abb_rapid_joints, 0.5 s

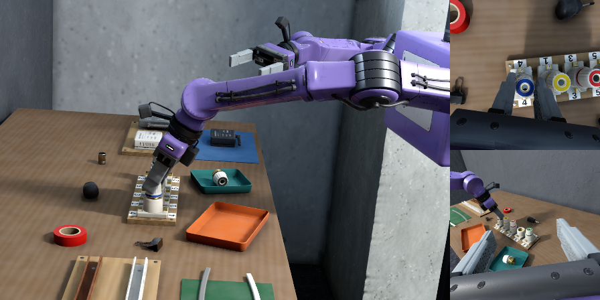R joints 119 108 61 144 63 19 5, 472 -235 1065, 82 54 -16, 56 -82 13, 94. L joints 103 14 54 53 102 55 -6, 726 115 882, 40 -18 -90, -41 -91 0, 30. Torso joints 693. Camera 863 1573 1412, -18 -94 -29, -98 17 7
T_ROB_R: MoveAbsJ [119.2,107.5,60.9,143.8,62.9,18.8,4.5], vmax, fine, tool0;
T_ROB_R: g_MoveTo 94.0;
T_ROB_L: MoveAbsJ [102.5,14.3,54.3,53.5,101.7,55.1,-6.4], vmax, fine, tool0;
T_ROB_L: g_MoveTo 30.2;
Set_torso [693.0];

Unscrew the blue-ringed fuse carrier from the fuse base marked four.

T_ROB_R: MoveAbsJ [119.5,107.3,60.8,143.8,62.3,18.9,5.1], vmax, fine, tool0;
T_ROB_L: MoveAbsJ [102.2,-4.5,39.9,37.6,93.5,73.2,51.6], vmax, fine, tool0;
T_ROB_L: g_MoveTo 0.2;
